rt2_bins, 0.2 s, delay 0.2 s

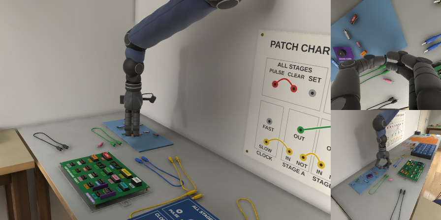R 751 -302 51, 3 0 -100, -97 -23 -3, 1, tips 0 -13 159, 15 10 160, -15 10 160. Camera -346 -635 507, 94 18 -30, 20 -98 4

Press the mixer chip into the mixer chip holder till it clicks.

0 85 126 130 127 129 99 255 128 128 128 128 128 128 128 128 128
